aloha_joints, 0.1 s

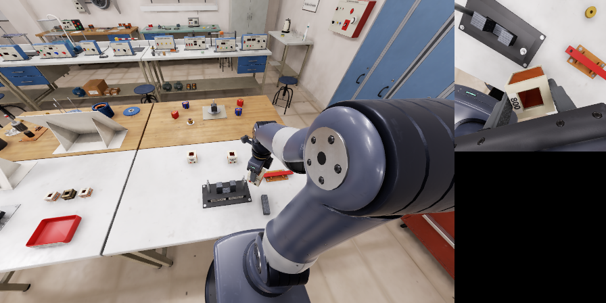R joints 5 9 113 -1 58 -54, 354 -28 218, -1 -1 -100, 75 -66 0, 58. Torso joints 576. Base. Head -8 48. Camera 18 142 750, 66 -9 -74, -14 -99 0
[0.087, 0.159, 1.971, -0.014, 1.018, -0.934, 0.52, 0.576, 0.000, 0.000, 0.000, -0.140, 0.836]

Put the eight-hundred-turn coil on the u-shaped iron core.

[-0.108, 0.170, 1.905, -0.005, 1.071, -1.049, 0.43, 0.576, 0.000, 0.000, 0.000, -0.139, 0.836]
